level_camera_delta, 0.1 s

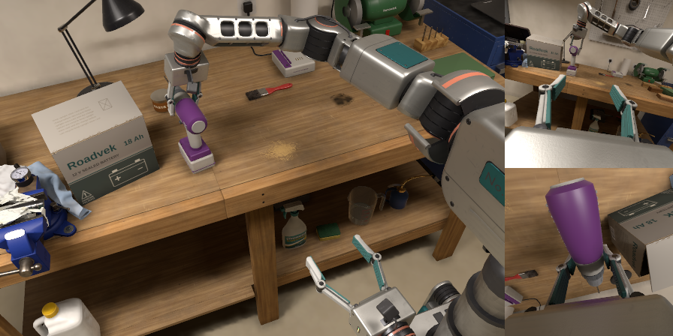R -242 690 956, -26 95 20, -88 -14 -45, 54. L 119 732 479, -43 -5 90, 90 0 43, 100. Camera 886, -5 70 71, 100 7 0

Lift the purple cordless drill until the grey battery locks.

R501501498500500500540 L500500499
